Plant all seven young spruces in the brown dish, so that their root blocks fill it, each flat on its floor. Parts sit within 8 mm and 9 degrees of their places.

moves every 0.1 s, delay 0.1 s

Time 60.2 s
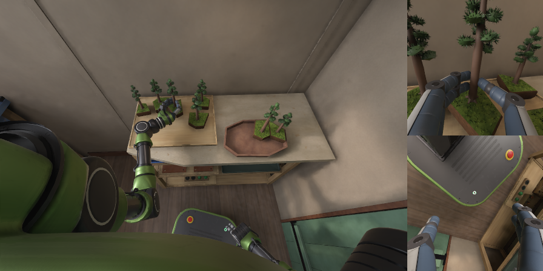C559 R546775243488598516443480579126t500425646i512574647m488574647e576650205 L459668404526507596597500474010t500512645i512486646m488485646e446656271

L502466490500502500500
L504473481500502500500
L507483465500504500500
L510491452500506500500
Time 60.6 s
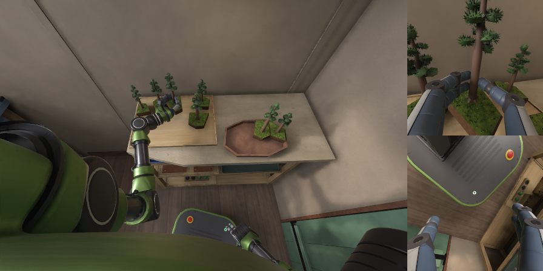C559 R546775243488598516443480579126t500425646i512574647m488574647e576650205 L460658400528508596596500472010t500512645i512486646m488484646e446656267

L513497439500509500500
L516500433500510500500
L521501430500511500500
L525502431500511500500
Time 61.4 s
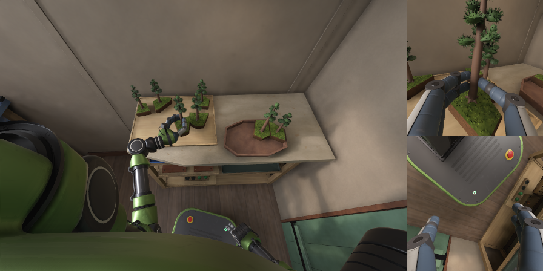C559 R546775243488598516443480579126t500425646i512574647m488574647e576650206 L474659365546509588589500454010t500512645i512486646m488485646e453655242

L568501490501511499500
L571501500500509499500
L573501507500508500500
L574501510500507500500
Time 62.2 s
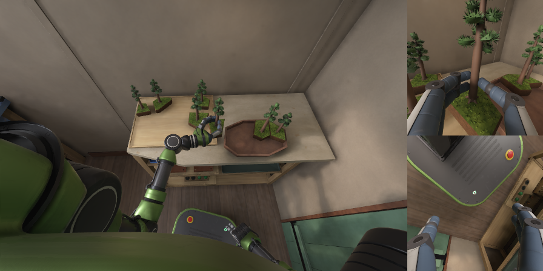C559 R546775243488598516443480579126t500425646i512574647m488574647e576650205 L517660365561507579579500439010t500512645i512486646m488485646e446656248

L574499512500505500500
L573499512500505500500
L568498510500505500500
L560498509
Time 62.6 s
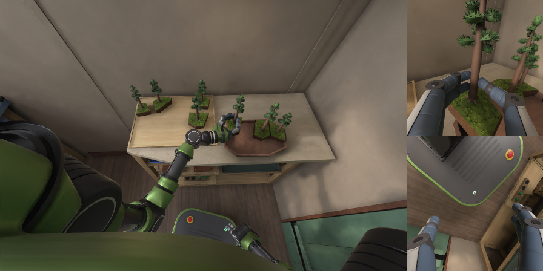C559 R546775243488598516443480579126t500425646i512574647m488574647e576650205 L543660370565507575576500435010t500512645i512486646m488485646e451656263

L547498507500503500500
L534498505
L520498503
hold
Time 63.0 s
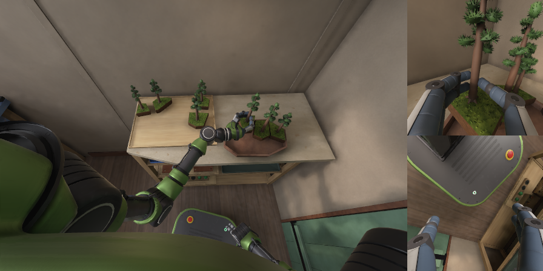C559 R546775243488598516443480579126t500425646i512574647m488574647e576650205 L555660371567507574574500433010t500512645i512486646m488485646e456655270

hold
hold
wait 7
L499498499499498499500
L499498498498496499500
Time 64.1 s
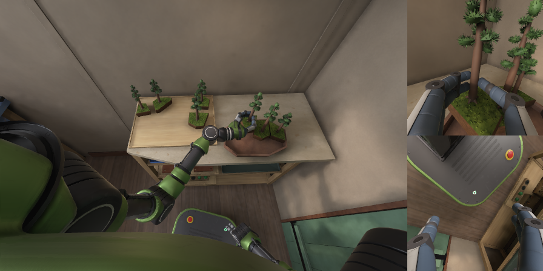C559 R546775243488598516443480579126t500425646i512574647m488574647e576650205 L556660372567507574574500433010t500512645i512486646m488485646e457655271

L499500498
L500503498
L500507499
L500511499t500486494i500514494
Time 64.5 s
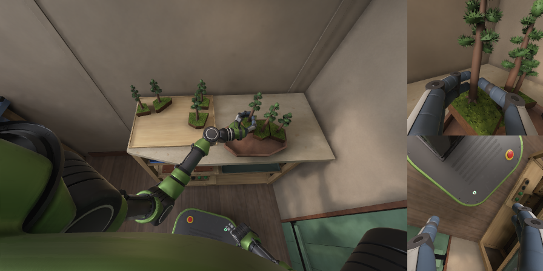C559 R546775243488598516443480579126t500425646i512574647m488574647e576650205 L556661372565508576576498435010t500512645i512486646m488485646e457655270

L499514499
L499517499
L499518499
L499518499
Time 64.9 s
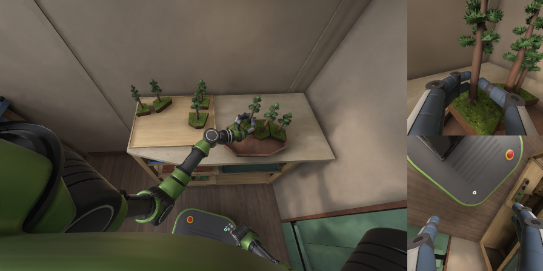C559 R546775243488598516443480579126t500425646i512574647m488574647e576650205 L556664372565508576576498435010t500513645i512486646m488485646e457655270

L499515499
L499511499
L499506499
hold
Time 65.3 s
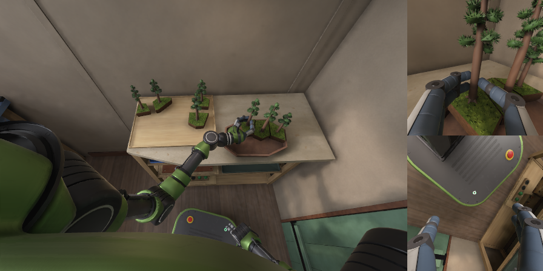C559 R546775243488598516443480579126t500425646i512574647m488574647e576650205 L556670372565508576576498435010t500513645i512486646m488485646e457655271

hold
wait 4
Lt500493497i500507497m500507497
Lt500500499i500501500m500501500
Lt500501500i500498500m500499500
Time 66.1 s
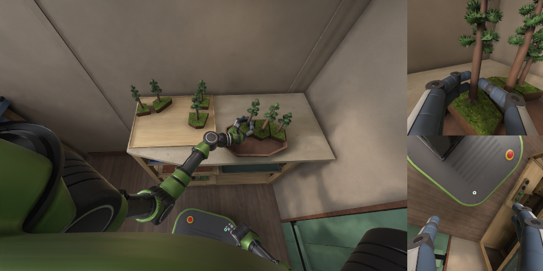C559 R546775243488598516443480579126t500425646i512574647m488574647e576650205 L556671372565508576576498435013t500515645i512485647m488484646e457655271

Lt500502500i500497500m500497500
Lt500503500i500496500m500496500
L499500499t500509500i500492500m500492500
Lt500510500
Lm500496500
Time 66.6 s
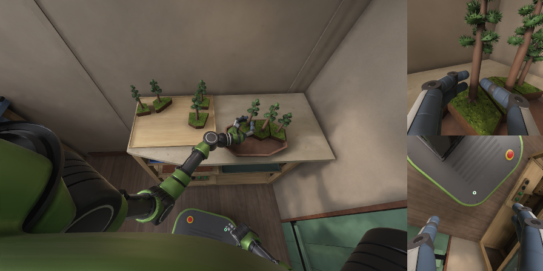C559 R546775243488598516443480579126t500425646i512574647m488574647e576650205 L556670372565508576576498435025t500520645i512479647m488478646e457655271

hold
hold
Li500499500
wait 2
L493498492
L487498486
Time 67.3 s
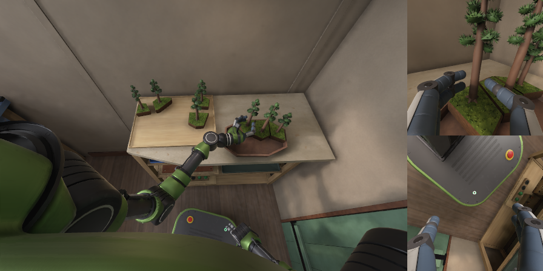C559 R546775243488598516443480579126t500425646i512574647m488574647e576650205 L556671372565508576576498435033t500526645i512476647m488476646e457655271

L478498481500498499500
L470497481500496499500
L457498484500492500500
L445499489501488500500
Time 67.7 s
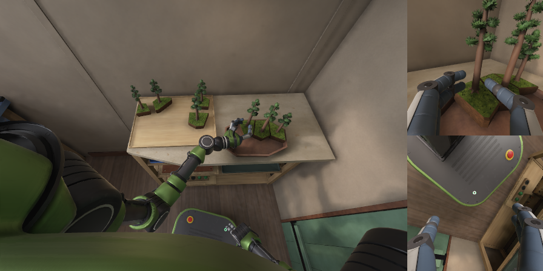C559 R546775243488598516443480579126t500425646i512574647m488574647e576650205 L550670367563508577578498437033t500526645i512475647m488476646e453656265

L434499493501484500500
L428499496501481500500
L425499498501480501500
L424499499501479501500
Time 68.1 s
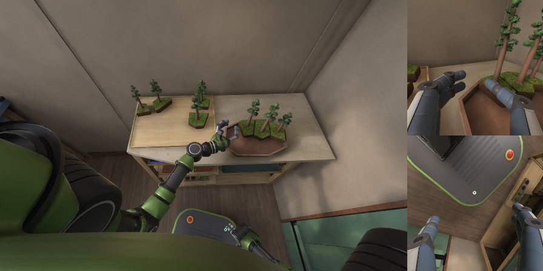C559 R546775243488598516443480579126t500425646i512574647m488574647e576650205 L527670365548508588588499452033t500526645i512475647m488476646e443656250

L423499500501478501500
L423499502501478501500
L424500506500477501500
L425501511500477501500
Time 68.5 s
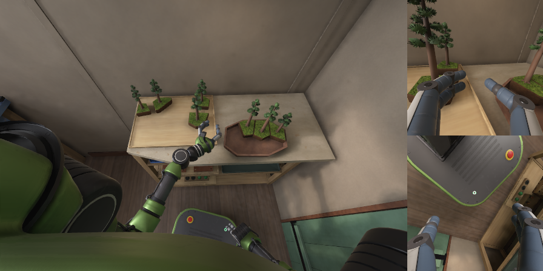C559 R546775243488598516443480579126t500425646i512574647m488574647e576650206 L506670366530508595595500470033t500526645i512475647m488476646e440654240

L427503519500477501500
L429504526500477501500
L432504533500477500500
L434502539500477500500
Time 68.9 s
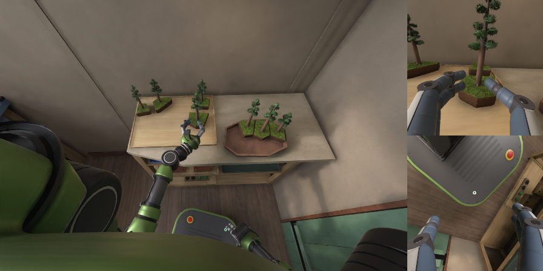C559 R546775244488598516443480579126t500425646i512574647m488574647e576650206 L484671371507508599600501493033t500526645i512475647m488476646e442653234

L436500544500478500500
L438498547501478500500
L439497548501479500500
L440497548501479500500
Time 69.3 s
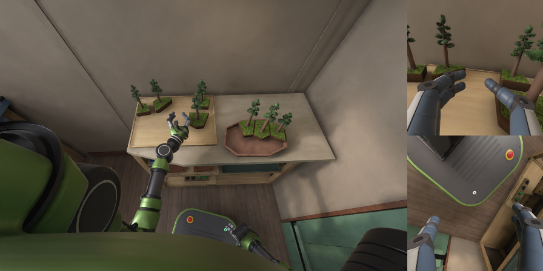C559 R546775243488598516443480579126t500425646i512574647m488574647e576650205 L461671386481508598598501519033t500526645i512475647m488476646e447655243

L444496545501480500500
L449496540500482499500
L460497532500486499500
L470498524500490499500
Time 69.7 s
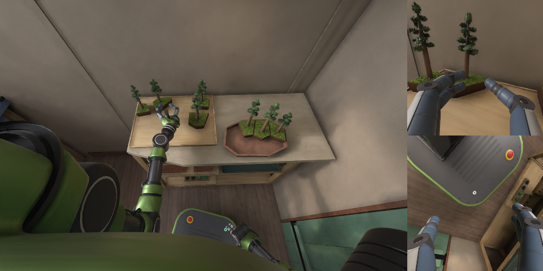C559 R546775243488598516443480579126t500425646i512574647m488574647e576650205 L445670399463507593593500537033t500526645i512475647m488476646e448656255

L482499514500494500500
hold
hold
hold
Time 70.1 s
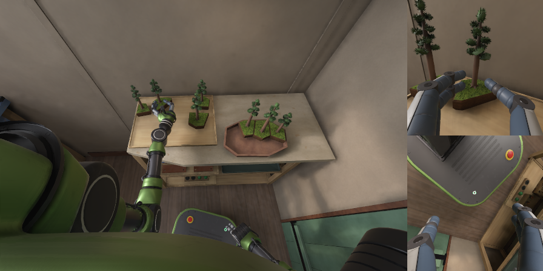C559 R546775243488598516443480579126t500425646i512574647m488574647e576650205 L440670402458507591591500542033t500526645i512475647m488476646e448656259

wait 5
L501500499
hold
hold
hold
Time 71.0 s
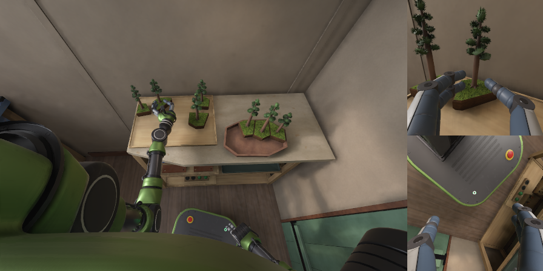C559 R546775243488598516443480579126t500425646i512574647m488574647e576650205 L440670403458507590591500542033t500526645i512475647m488476646e448656259

hold
L496500508
L493501516
L489501525
L488502527
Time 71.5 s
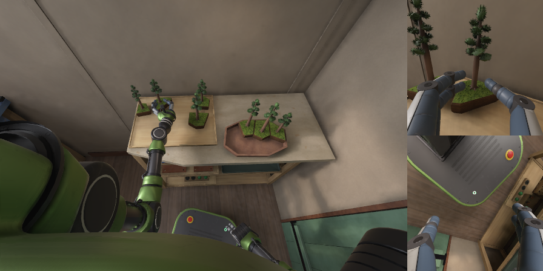C559 R546775243488598516443480579126t500425646i512574647m488574647e576650206 L439670405458507590591500542033t500526645i512475647m488476646e448656261

L489501523
L492500516
hold
L498500503
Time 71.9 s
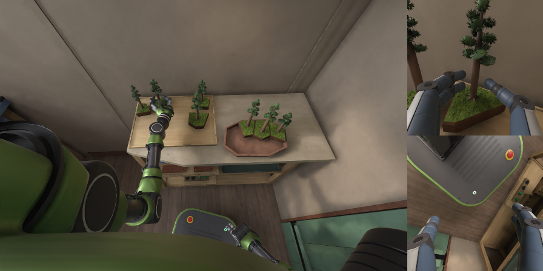C559 R546775243488598516443480579126t500425646i512574647m488574647e576650205 L436671412458507590591500542033t500526645i512475647m488476646e448656269

hold
hold
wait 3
Lt500496500i500505500m500505500
L499499500
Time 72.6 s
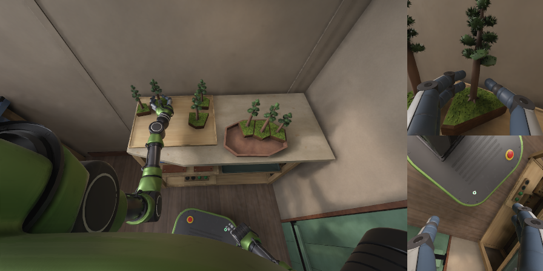C559 R546775243488598516443480579126t500425646i512574647m488574647e576650205 L436671413458507590591500542033t500526645i512475647m488476646e448656269

Lt500496500i500505500
Lt500496500i500505500m500505500
Lt500496500i500505500m500505500
Lt500496500i500505500
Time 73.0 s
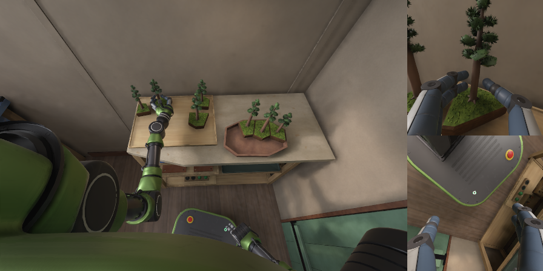C559 R546775243488598516443480579126t500425646i512574647m488574647e576650205 L436671413458507590591500542023t500521645i512481647m488481646e448656270

Lt500496500i500505500m500505500
Lt500496500i500505500m500505500
Lt500496500i500505500m500505500
Lt500496500i500501500m500499500
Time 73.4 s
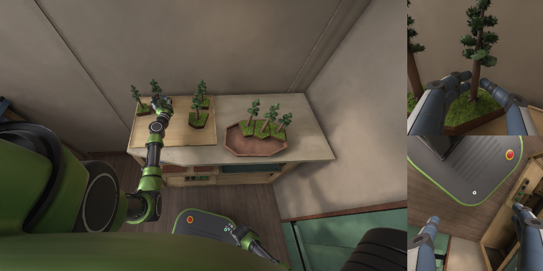C559 R546775243488598516443480579126t500425646i512574647m488574647e576650205 L436671413458507590591500542013t500516645i512486647m488486647e448656270

Lt500498499i500503499m500503499
Lt500492497i500507497m500508497
Lt500487494i500513495m500513495
Lt500485493i500514494m500514494
Lt500485493i500514494m500514494
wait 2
L500493499
L501486499
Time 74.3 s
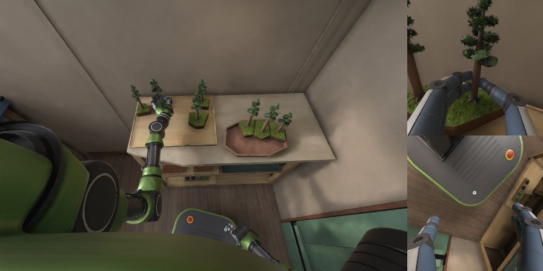C559 R546775243488598516443480579126t500425646i512574647m488574647e576650205 L436671413458507590591500542008t500513644i512489646m488488646e448656270

L501476499
L501468498
L502468495501501500500
L505472490
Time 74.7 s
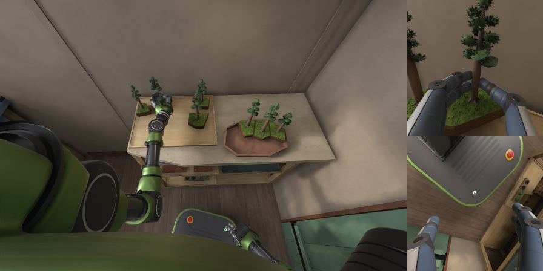C559 R546775243488598516443480579126t500425646i512574647m488574647e576650205 L436666413458507591591500542008t500513644i512489646m488488646e448656269

L512480480501502500500
L520488468501504500500
L529494454501506500500
L535498444501507500500
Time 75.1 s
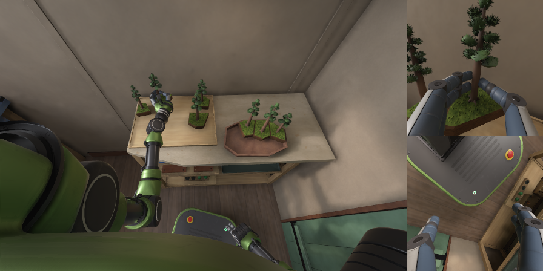C559 R546775243488598516443480579126t500425646i512574647m488574647e576650205 L440659407461507592592500539008t500513644i512489646m488488646e448656260

L539500438502508500500
L542500436502509500500
L544501436502509500500
L545501437502509499500
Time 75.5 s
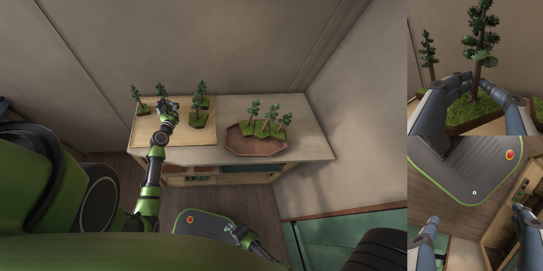C559 R546775243488598516443480579126t500425646i512574647m488574647e576650205 L452659389468506595595499532008t500513644i512489646m488488646e447655242

L548500440503509499500
L551499444503509499500
L555498450503509499500
L559498455503509499500
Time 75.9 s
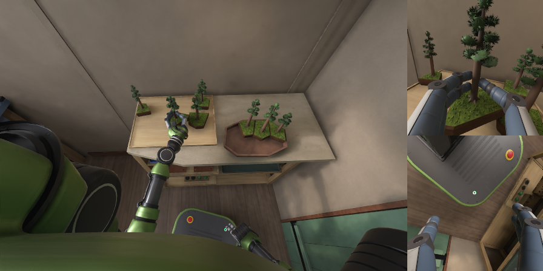C559 R546775243488598516443480579126t500425646i512574647m488574647e576650206 L467659371477504597597498523008t500513644i512489646m488488646e439651229

L562499462502508499500
L564499468502507500500
L567499474501506500500
L571498478500506500500
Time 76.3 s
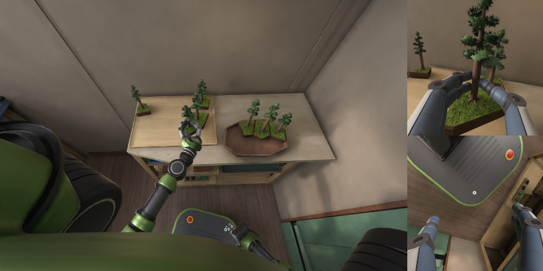C559 R546775243488598516443480579126t500425646i512574647m488574647e576650206 L484659361484502599599496516008t500513644i512489646m488488646e431650229

L573499481499505501500
L575500482498504501500
L575501483497504501500
L576501483497503501500
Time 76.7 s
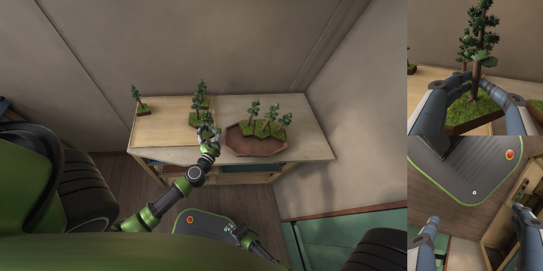C559 R546775243488598516443480579126t500425646i512574647m488574647e576650205 L506659354489502599599497511008t500513644i512489646m488488646e428653242

L576501484497503501500
L576501485498503501500
L576500486498503501500
L576500486
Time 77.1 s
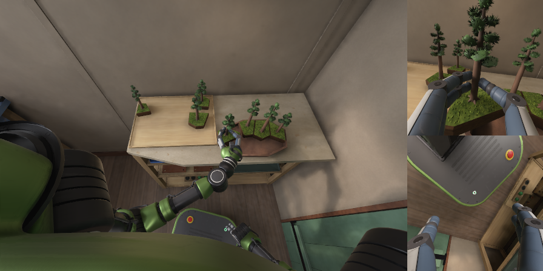C559 R546775243488598516443480579126t500425646i512574647m488574647e576650205 L529659350492504600600498508008t500513644i512489646m488488646e439656254

L576500487498502500500
L576499488498502500500
L576499490
L575498492499503500500
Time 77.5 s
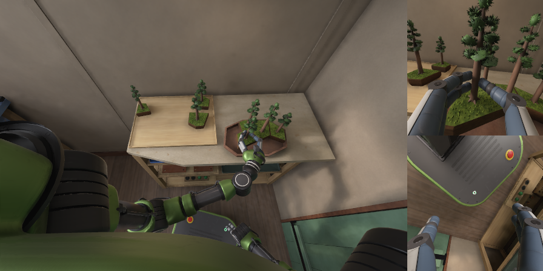C559 R546775243488598516443480579126t500425646i512574647m488574647e576650205 L552660346494506600600499506008t500513644i512489646m488488646e456656261

L570499495
L563499498
L549498500499502500500
L536498502
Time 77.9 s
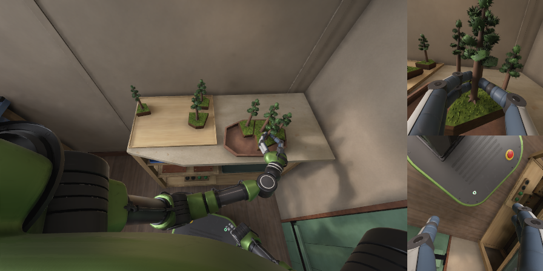C559 R546775243488598516443480579126t500425646i512574647m488574647e576650205 L577660344496506600600499504008t500513644i512489646m488488646e479651267

L521498502
hold
hold
hold
